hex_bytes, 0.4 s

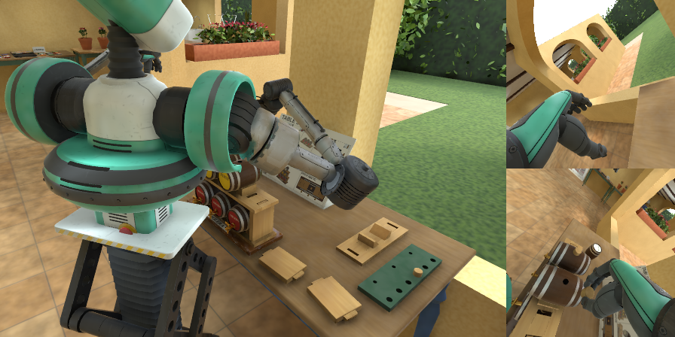R 11 393 975, 1 100 0, -48 1 88, 16, tips 15 29 124, 23 60 126, 6 62 125, -10 43 56, -22 42 51. L -388 252 1317, -1 90 44, -21 43 -88, 81, tips 15 1 125, 21 -95 126, 4 -95 126, -13 -95 122, -27 -95 107. Base. Camera 712, 1 44 90, 100 -2 0

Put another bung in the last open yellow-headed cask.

9958E68A87F0808608FAB800800800800800800800800800800800800800800800800800800800800800284800800800800800800800800800800800800800800800800800800
